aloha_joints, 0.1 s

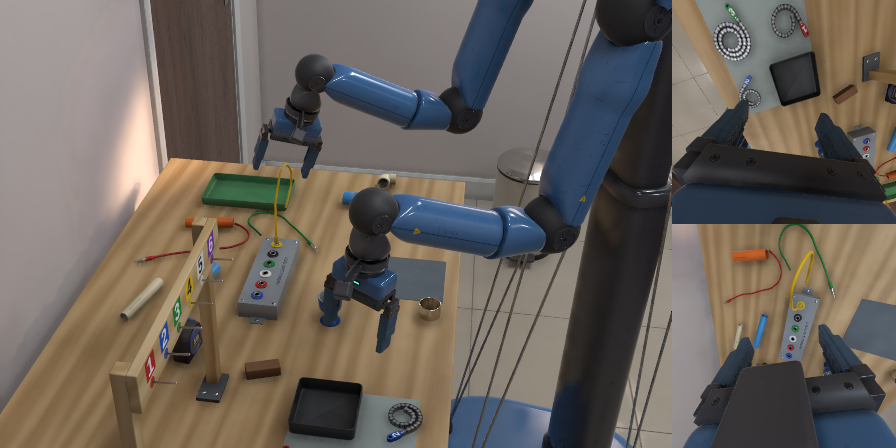R joints -2 10 107 -9 -99 90, 544 -232 239, 29 -14 -95, -96 -1 -30, 94. L joints 6 8 103 1 -106 -143, 494 258 197, 10 0 -100, 68 -73 7, 94. Torso joints 830. Base. Camera 752 1333 1109, -17 -82 -54, -98 20 1
[0.109, 0.133, 1.806, 0.014, -1.843, -2.501, 1.00, -0.038, 0.170, 1.859, -0.156, -1.732, 1.577, 1.00, 0.830, 0.000, 0.000, 0.000]

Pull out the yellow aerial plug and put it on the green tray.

[0.109, 0.134, 1.805, 0.014, -1.842, -2.501, 1.00, -0.086, 0.104, 1.883, -0.205, -1.651, 1.481, 1.00, 0.830, 0.000, 0.000, 0.000]
